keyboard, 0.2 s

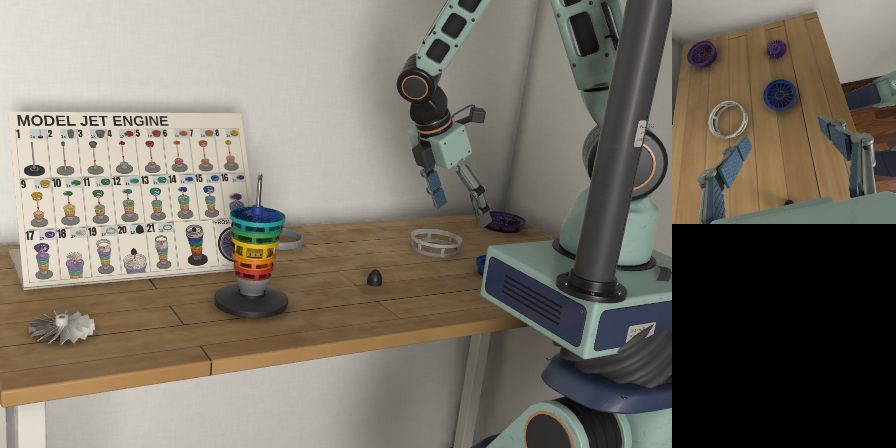R 273 395 1437, 42 87 27, 54 0 -84, 113. Base. Camera 1300, 3 30 95, 100 -10 0

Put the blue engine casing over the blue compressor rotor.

> d44 f22 w28 e7
